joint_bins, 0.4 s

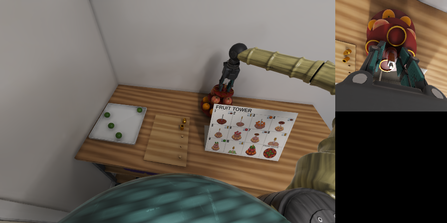R joints 95 69 77 94 91 82 47, 734 -527 231, -1 0 -100, -37 -93 1, 39. Torso joints 777. Base. Head -13 50. Camera 126 -18 821, 63 -14 -76, -22 -98 0

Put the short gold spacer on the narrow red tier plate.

130 128 128 129 129 130 128 109 128 128 128 128 128 128
